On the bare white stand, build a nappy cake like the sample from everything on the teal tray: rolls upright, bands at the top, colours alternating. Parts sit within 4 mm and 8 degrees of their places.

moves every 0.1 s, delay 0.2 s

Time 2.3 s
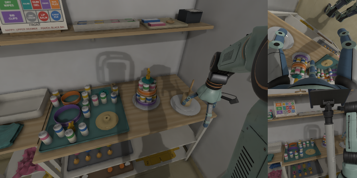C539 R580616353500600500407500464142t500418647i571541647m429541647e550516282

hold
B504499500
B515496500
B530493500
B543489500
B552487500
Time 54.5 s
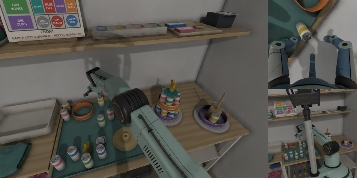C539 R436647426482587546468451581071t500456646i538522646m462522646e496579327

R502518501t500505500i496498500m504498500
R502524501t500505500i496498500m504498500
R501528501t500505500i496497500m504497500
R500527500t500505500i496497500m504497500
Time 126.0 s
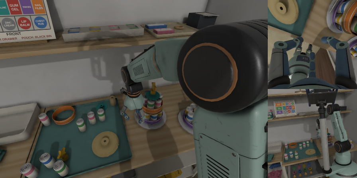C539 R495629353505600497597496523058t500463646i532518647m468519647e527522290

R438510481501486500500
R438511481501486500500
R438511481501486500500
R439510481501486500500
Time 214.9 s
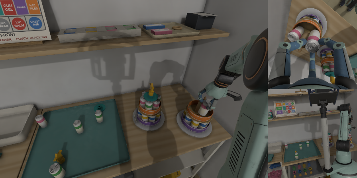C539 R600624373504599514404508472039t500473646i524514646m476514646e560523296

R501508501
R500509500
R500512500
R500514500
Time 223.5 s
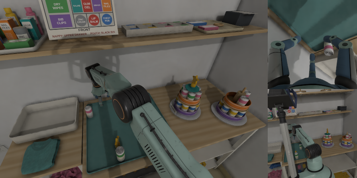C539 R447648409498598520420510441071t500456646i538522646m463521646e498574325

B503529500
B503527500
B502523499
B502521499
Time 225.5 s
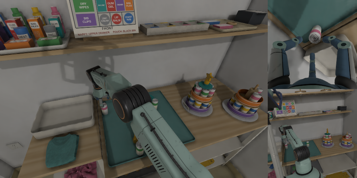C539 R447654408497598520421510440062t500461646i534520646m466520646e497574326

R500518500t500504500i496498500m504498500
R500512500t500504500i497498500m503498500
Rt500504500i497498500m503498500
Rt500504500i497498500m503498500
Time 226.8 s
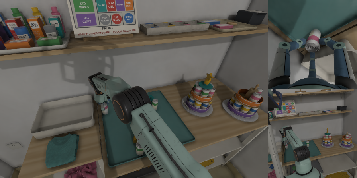C539 R449660407497598520420510441041t500472647i525514646m475514646e498573325

R539476486500517500500
R549476482500522500500t500508497
R557479480499526499500
R559480479499527499500
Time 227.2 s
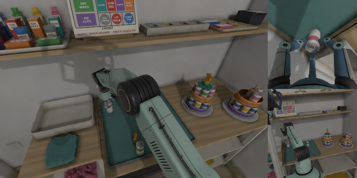C539 R463650402502598521409510460039t500473646i524514646m476514646e507555320

R560481479499527500500
R561481478499527500500
R561481479499527499500
R561480479499528499500
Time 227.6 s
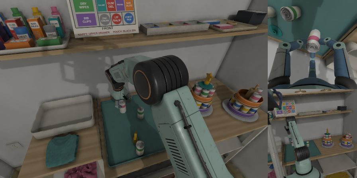C539 R489642393509598518400509498039t500473646i524514646m476514646e519538312

R560480479499528499500
R561480479499528499500
R561481480499527499500
R559481480500526499500
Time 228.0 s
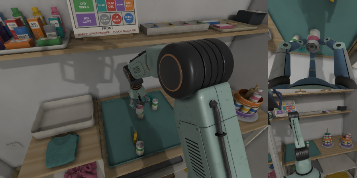C539 R515633383516598513408510539039t500473646i524514646m476514646e531528302

R558482481500526499500
R550484483499523500500
R540487487499518500500
R527491492499512499500
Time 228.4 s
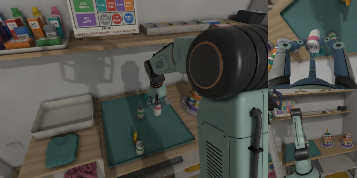C539 R540625374519598506430510570039t500473646i524514646m476514646e539522294

R517495495500507499500
R508497498500504499500
hold
hold
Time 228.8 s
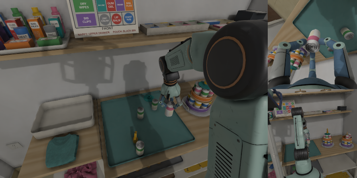C539 R551622370520598503442510581039t500473646i524514646m476514646e541520292

hold
B500499500
B500497500
B499494500
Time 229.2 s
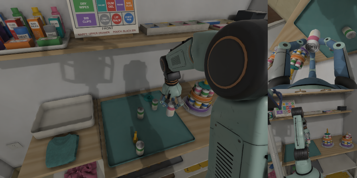C539 R551622370521598502443510581039t500473646i524514646m476514646e541521292

Ri488494495m511494496 B499491500
B499487500
B499484500
B498481500
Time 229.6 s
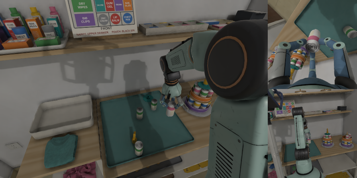C539 R551622370521598502443510581039t500473646i524514646m476514646e542521292

B498479500
B498477499
B498474499
B498471500
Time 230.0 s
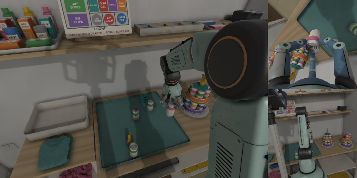C539 R551622370521598502443510581039t500473646i524514646m476514646e543521292

B497469500
B497467500
B497466500
B497464500
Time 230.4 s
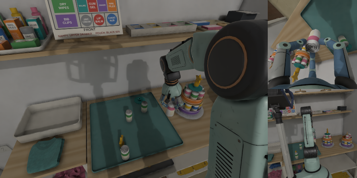C539 R551622370521598502443510581039t500473646i524514646m476514646e543521292

B497463499
B497462499
B496461499
B496461500
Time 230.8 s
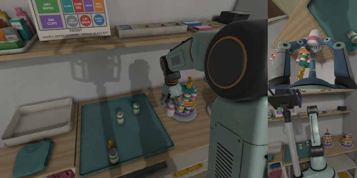C539 R551622370521598502443510581039t500473646i524514646m476514646e544521293

B497460500
B497461500
B497461499
B496462499
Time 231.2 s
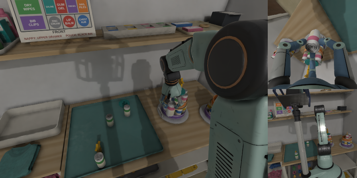C539 R551622370521598502443510581039t500473646i524514646m476514646e543521293

B496462500
B497464500
B497465500
B497467499
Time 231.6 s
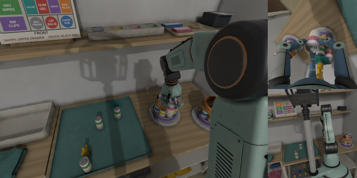C539 R551622370521598502443510581039t500473646i524514646m476514646e543521293

B498469500
B498470500
Ri487495495 B498473500
B497475499
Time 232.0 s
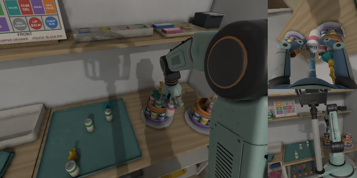C539 R551622370521598502443510581039t500473646i524514646m476514646e543521293

B498478499
B498481500
B499484500
B499486500
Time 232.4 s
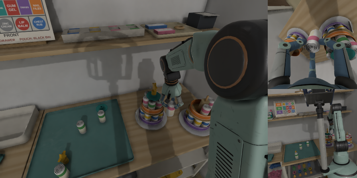C539 R551622370521598502443510581039t500473646i524515646m476514646e542521292

B499489500
B499492500
hold
hold
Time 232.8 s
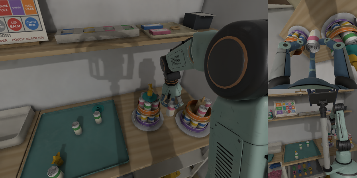C539 R551622370521598502443510581039t500473646i524515646m476514646e541521292

hold
R505500503500503500500
R513499508500508500500
R523499515500514500500
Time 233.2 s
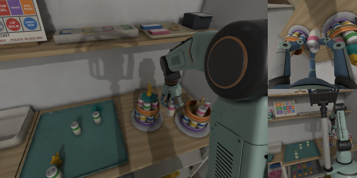C539 R551622370521598502443510582039t500473646i524515646m476514646e542521293

R533499520500520500500
R544498527500527500500i488493495m512495496
R552497532500532500500
R554500533500533500500
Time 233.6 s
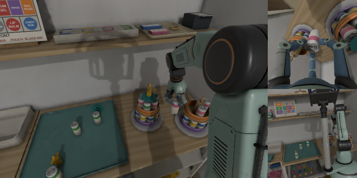C539 R563621377520598497465510593039t500473646i524515646m476514646e546526302

R548502529500530499500
R539504523500524499500
R528505517501517500500
R516505510501510500500
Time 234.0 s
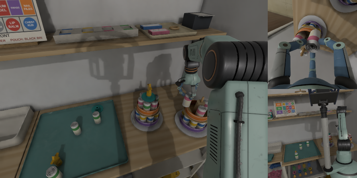C539 R584621390516598487511511599039t500473646i524514646m476515646e556539317

R507504505501504499500
R502503501500501499500
hold
R500500500
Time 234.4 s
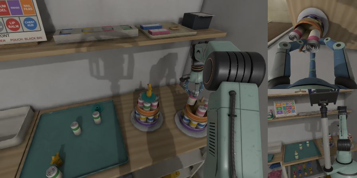C539 R590623394515598486523511597039t500473646i524514646m476515646e559543321

hold
hold
R501501499501500500500
R503502498502500501500
R504503497
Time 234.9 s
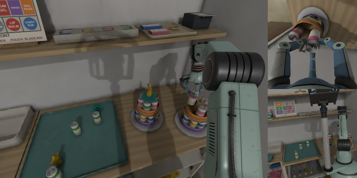C539 R591624393515598486523511597039t500473646i524514646m476515646e559542321

R503505497501500501500i487494495m511494496
R502508499501500501500
R501510500
R500512500
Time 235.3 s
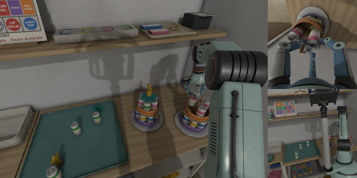C539 R592626393513598488523509597039t500473646i524514646m476515646e560542320

R499514500
R499515500
R500514500
R500511500
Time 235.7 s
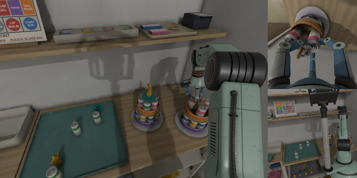C539 R592632393513598488523509597039t500473646i524514646m476515646e560543321

R500508500
hold
hold
hold
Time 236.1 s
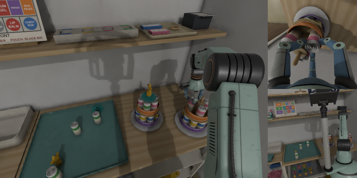C539 R592635393513598488523509597039t500473646i524514646m476515646e561544322

Rt501506498i490495496m508495497
Rt500502499i496498499m503498499
Rt500499500i501501500m499501500
Rt500497500i503502500m498502500
Rt500495500i504503500m496503500
Rt500492500i507504500m494504500
Ri506503500m495502500
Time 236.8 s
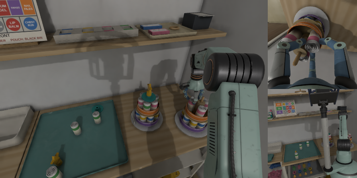C539 R592635393513598488523509597046t500470646i526516646m473516646e561544322

hold
hold
R500496500
R499491500t500499500
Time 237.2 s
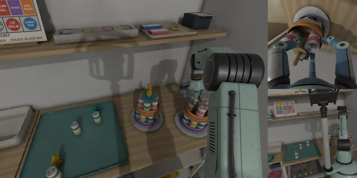C539 R592635393513598488523509597058t500464646i532519646m468518646e561544322

R496485498t500499501i500499501
R491481495
R482478490
R472478485501500501500
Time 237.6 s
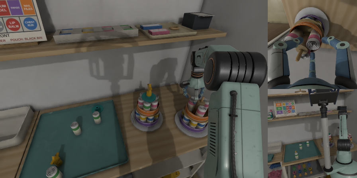C539 R590629392513598488523509597058t500463647i532519647m468518646e559541320

R461483479
R452487474501500501500
R446491472501500501500
R443494472501500501500
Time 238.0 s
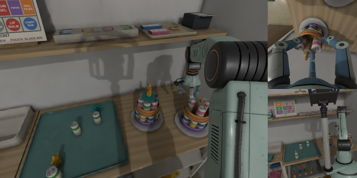C539 R574622383513599490523507597058t500463647i532518647m468518646e551531309

R441497475502500501500
R441500480502500502500
R439504486503501503500
R438508492503501503500
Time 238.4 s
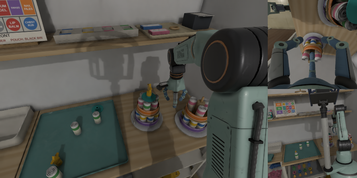C539 R549620373512599493523504597058t500463647i532518647m468518646e542523298

R437510497504500503500
R436513500505500503500
R436514501505500504500
R436514502505500504500
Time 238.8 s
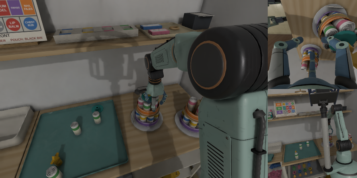C539 R521624371509600500524498597058t500463647i532518647m468518646e534523296

R437514504504500503500
R437515507503500503500
R438517511503500502500
R438518514503500502500
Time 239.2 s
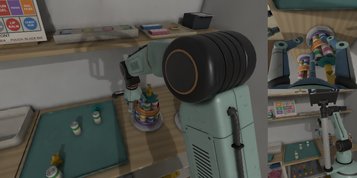C539 R494630372505600505524494597058t500463647i532518647m468518646e524528300

R438518516
R439518518
R440519519501500501500
R442519518502500502500
